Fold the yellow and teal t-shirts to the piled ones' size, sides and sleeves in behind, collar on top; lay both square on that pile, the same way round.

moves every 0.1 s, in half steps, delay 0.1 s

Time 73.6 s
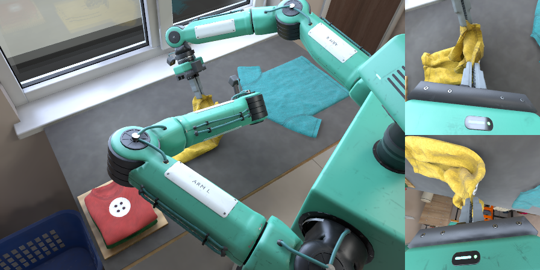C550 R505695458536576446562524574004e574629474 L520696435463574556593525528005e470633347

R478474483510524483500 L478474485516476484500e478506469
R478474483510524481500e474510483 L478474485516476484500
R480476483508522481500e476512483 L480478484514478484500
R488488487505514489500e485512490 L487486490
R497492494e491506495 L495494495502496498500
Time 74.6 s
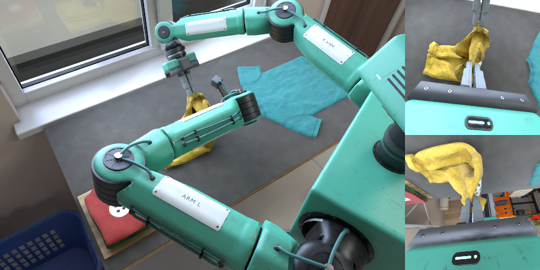C550 R498688454537574444581503558004e568629469 L513689431462572558586504552005e465635338

hold
hold
hold
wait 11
R491508491507512491500 L491506493507488489500
R482516484514524484500 L482516486512478480500
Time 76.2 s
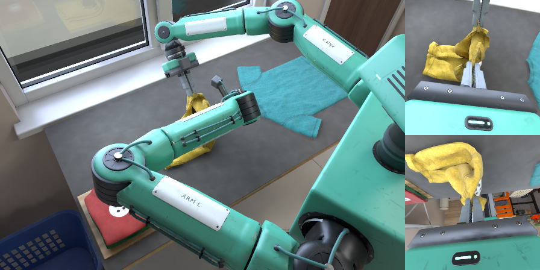C550 R498688454537574444582503558004e568629469 L513689431462572558585503552005e465635338

R477520481517528480500 L475522479513474478500
R478520483518528482500e474522483 L477520479513472478500
R478520483518528482500 L477520481513472478500
R480520483516530482500 L480522483513472478500
R477520481516530482500 L478522483513472478500e490538471
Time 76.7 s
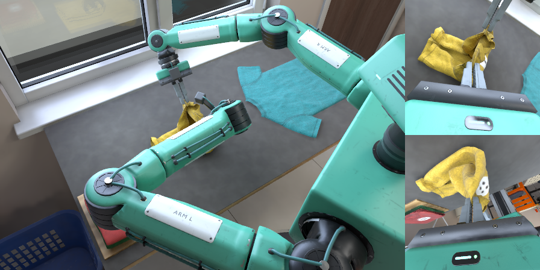C550 R492694449536577447592480533004e563631465 L506695427462573557568479571005e461646331

R478520483518530484500e475520481 L478520483513472478500
R478520483518530484500e476528483 L478518483513472478500
R480520484516530484500 L477520481513472478500
R480520483516530484500 L478520483513474478500
R480520483516528484500 L478522483513474478500
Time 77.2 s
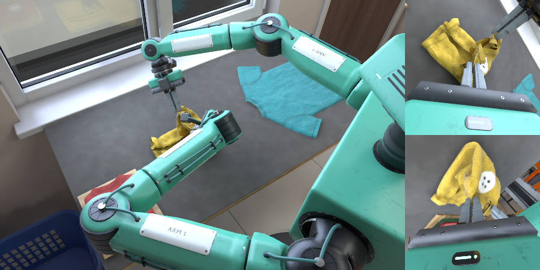C550 R485700445533579449593462502004e558635461 L500701422463574556541458581005e459656323

R478518483516530484500 L478520483513472478500
R478518483516530484500e472526473 L478520483513472478500
R480520483514530484500e474532473 L480520483513472478500e500534468
R480520483514530484500 L480520483512472480500e500530470
R480518486515526488500 L480518484508478483500e500524472
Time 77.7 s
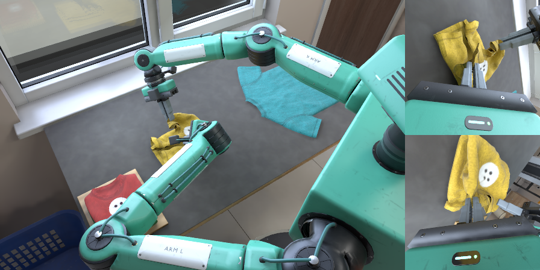C550 R479706440532581451582450471004e552640455 L494707418463574556509443582005e458667313

R482518486513520492500 L482520484504482485500e498520472
R482518488514516496500 L482518484502484486500
R482518488514516496500 L484518484502486486500
R482518488512516496500 L484518484502486486500
R480518486512518496500e481528476 L484518484500484486500
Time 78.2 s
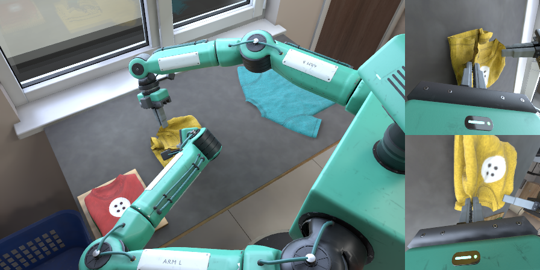C550 R473711437529585456571450451004e548642450 L489712414466577553487440579005e458672306

R480518488512518496500 L482518484500484488500
R482518488512518496500 L484518484502484488500
R482518486512516496500 L484518484502484486500
R482518488512518496500 L482518484500484486500
R482518488512518496500 L482518484500484488500
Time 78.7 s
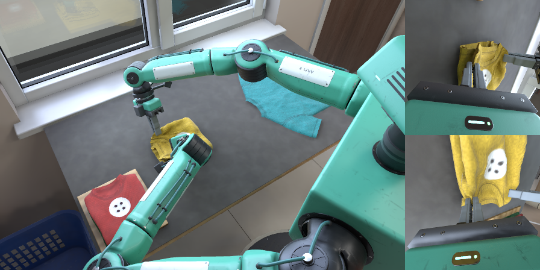C550 R467717434525588461560454435004e544646444 L484717409468581549468442575005e459677300

R485516490512516496500 L484516486501484490500e502506484
R491508491508510499500 L491510491501490494500
L499502496
hold
hold
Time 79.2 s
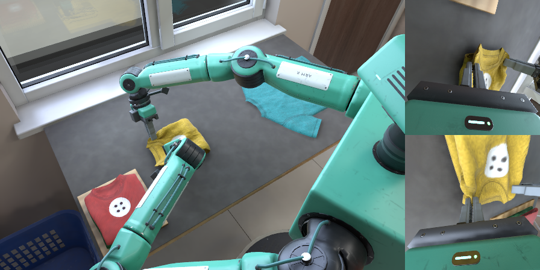C550 R464720432523591465553458426004e541648440 L481721407469583547458444571005e459678296

R504498499
hold
R506498501 L502498502
hold
R506498501 L504498501
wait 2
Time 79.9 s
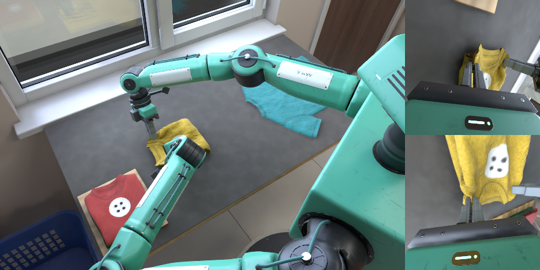C550 R464720432523591464553458426004e542648440 L481721407469583547458444571005e460678296

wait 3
R502500502 L504500497
R501502504 L503502496502500502500
R501504504 L503502496504500501500
R501502504500500500512 L505502495504500503512
hold
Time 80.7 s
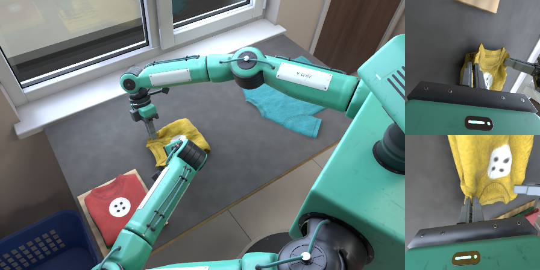C550 R464721433523591464553458426004e541649439 L481721406469582548458443571005e460679295

hold
hold
hold
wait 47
R504498499500500500504 L502498500500500500504
R501498506502500502500 L505498493
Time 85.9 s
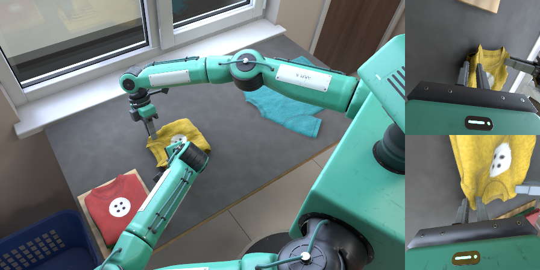C550 R463721434523590464553457426016e540650438 L482721406468581549459441570017e460679295

R497496510504500503500 L510498487
R496496513507500505500 L512496484
R496496513507500505500 L512496484
R498496514507500505500 L512496484
R498494512507500505530 L512496486500500500530
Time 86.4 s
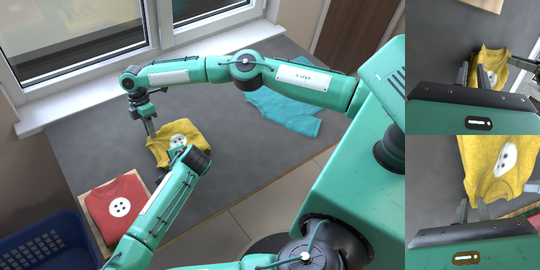C550 R462721436521592468554462425020e540649437 L484721403468581549459441570021e460680293

R503484508506500503500 L510484497494500497500e496488513
R510474501506500503500 L505474505487500492500e491474527
R514470498504500503500 L504468512485500490500e493472537
R514470498504500503500 L506468511485500490500e495476535
R512472496504500503500 L504470512485500490500e495476535
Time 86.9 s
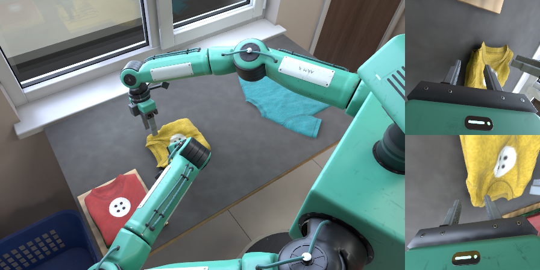C550 R462716438518595473555468423050e543643443 L485717403472586543456449574051e459676296

R512470496504500503500 L503470510485500490500
R512470498504500503500 L503468510485500490500
R512472498504500503500 L503470510485500490500
R510482499 L503480508
hold
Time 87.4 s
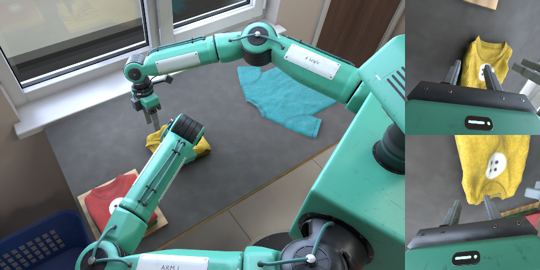C550 R464709438514596478556473421050e547634449 L485709405481593530452465580051e458670305

hold
hold
hold
R502498500499486504506e493504493 L502500500498498498497
R500498500495470507500 L500502500496498499500
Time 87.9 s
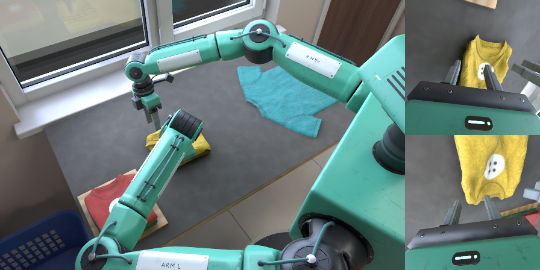C550 R465709438514596478556474421050e548633449 L486708406482594529452466581051e458669306

R500496502495464509500 L500502502496500499500
R502498502495464509500 L502502502496500497500
R502498502495464509500 L502500502
R502500502495464509500 L500500502498498498500
R502498502495464509500e491508493 L500500502496498497500
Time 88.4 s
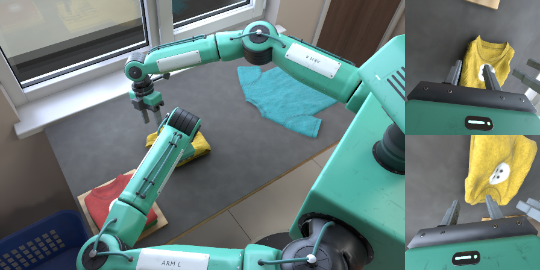C550 R464709438514596478579475444056e548635449 L485709406484595525450470581048e458670307

R502498502493464509500 L502502502
R502498502493464509500 L502502502498500498500
R502498502495464507500 L500502502496498499500
R502498502495464509500 L500500502496498497500
R500498500495464509500 L500500500496498497500
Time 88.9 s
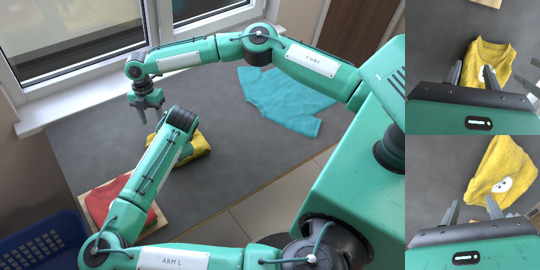C550 R464709439515596478595479475056e547636449 L485710407486596522448474582048e458669309

R502498502495464509500 L500500500
R502498500495464509500e491506491 L500500502496500499500
R502498502495464509500 L500502502496500497500
R500496502495464509500 L502502502
R502498502493464509500 L502506502498498498500
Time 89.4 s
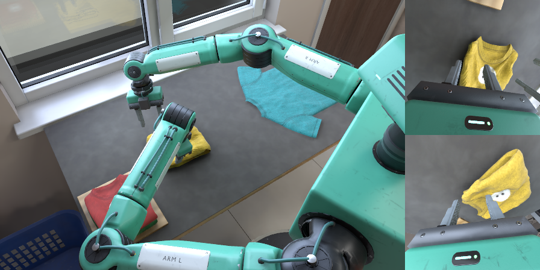C550 R464709439515596478599487509056e547637449 L484711407488598518447478582048e459669311

R502498502493464509500 L502510502
R502500502495464509500 L502514500
R502498502495464509500 L500514500
R502496500495464509500 L500512500498500500500
R500498502495464509500 L502512500
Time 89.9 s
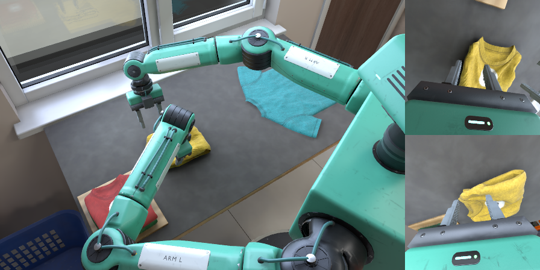C550 R464709440515596478590496542056e547639449 L484714408489598517446480582048e459671311

R500498502495464509500e492506489 L502514500
R502498500493464509500 L500514500500500498500
R502496502495464509500 L500512500
R502498502495464509500 L502512500498500500500
R502498502495464509500 L502514500498500500500
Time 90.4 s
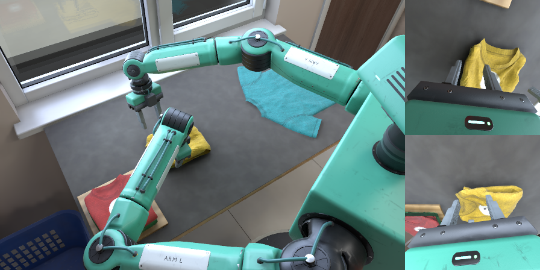C550 R463709440515596478571505570056e547640449 L484718408490598516446481582048e460673311

R502500502495466507500 L500514500e500498502
R502498502495466509500 L500512500e500498500
R502498500493464509500 L500510500500500500500e502504502
R502498502493464509500 L502510500
R500498500495464509500 L502508500
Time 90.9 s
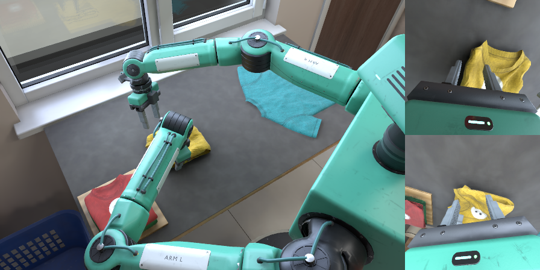C550 R463708441515596478543514589056e547641449 L484722408490598515446482582048e460674311

R500498502495464509500 L502506500
R502498502495464509500e491504491 L502506500
R502498502495464509500 L502506500
R502496502495464509500 L502506500
R502498502493464509500 L502506500
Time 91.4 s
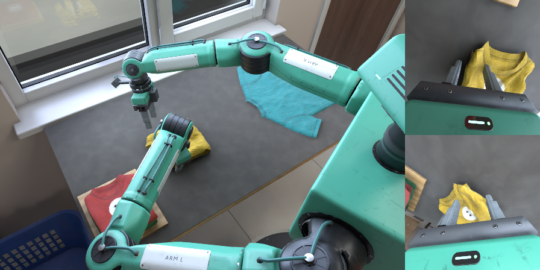C550 R462709441515596478510521597056e547642448 L484724408490598515446482582048e460675311

R502498502493464509500 L502506502
R502498502495464509500 L500506502
R502498500495464509500 L500506500
R502498500493466509500 L502504500
R502498502493466509500e493504491 L502504500
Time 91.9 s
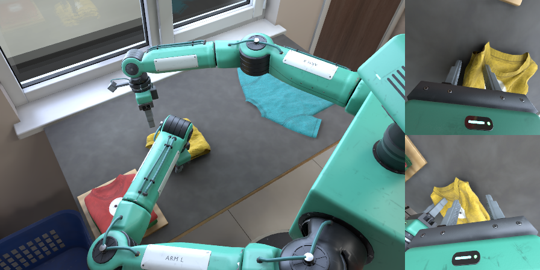C550 R462709442515596478475526593056e546643448 L484726408490598515446482582048e461676311

R502498502495464509500 L500506500
R502498502495466509500 L500508500
R502500500497480506500
hold
R502498500500498500500 L500508500500500500500
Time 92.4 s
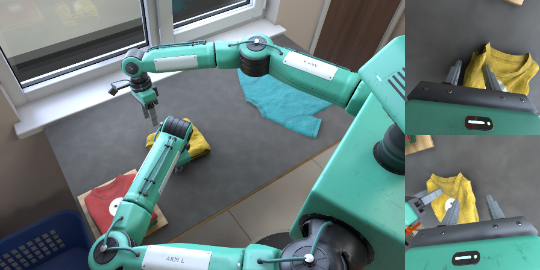C550 R462709442515596477448527581056e546644448 L484727408491598515446483582048e461677311

hold
hold
L500506502503500504495
L499506504504500503490
L497504506506500503500
